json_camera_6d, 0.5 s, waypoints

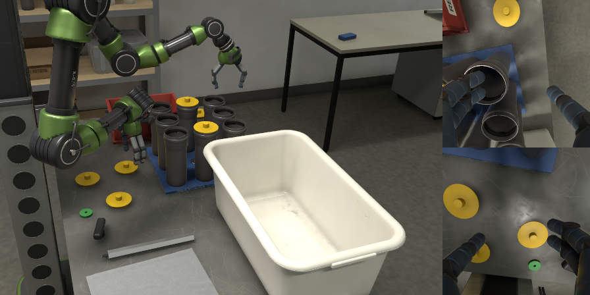R -303 21 1705, -4 86 50, 57 43 -70, 79, tips 0 -49 146, 12 47 147, -12 48 147. L 28 -249 1953, -4 86 51, 100 0 8, 79, tips 0 49 145, 12 -48 147, -12 -48 147. Base. Camera 1038, 4 -86 -50
{"right": {"position": [-0.303, 0.021, 1.705], "rotation": [0.821, -0.261, 0.509, 0.570, 0.434, -0.698], "gripper": 0.079, "thumb": [0.000, -0.049, 0.146], "index": [0.012, 0.047, 0.147], "middle": [-0.012, 0.048, 0.147]}, "left": {"position": [0.028, -0.249, 1.953], "rotation": [-0.064, -0.514, 0.856, 0.997, 0.002, 0.075], "gripper": 0.079, "thumb": [0.000, 0.049, 0.145], "index": [0.012, -0.048, 0.147], "middle": [-0.012, -0.048, 0.147]}, "base": [0.000, 0.000, 0.000]}

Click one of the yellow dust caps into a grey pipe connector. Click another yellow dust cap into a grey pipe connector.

{"right": {"position": [-0.304, 0.020, 1.707], "rotation": [0.821, -0.260, 0.509, 0.570, 0.432, -0.699], "gripper": 0.080, "thumb": [0.000, -0.049, 0.146], "index": [0.012, 0.047, 0.147], "middle": [-0.012, 0.047, 0.147]}, "left": {"position": [0.027, -0.250, 1.955], "rotation": [-0.064, -0.513, 0.856, 0.997, 0.002, 0.075], "gripper": 0.080, "thumb": [0.000, 0.049, 0.145], "index": [0.012, -0.048, 0.146], "middle": [-0.012, -0.048, 0.147]}, "base": [0.000, 0.120, -0.004]}
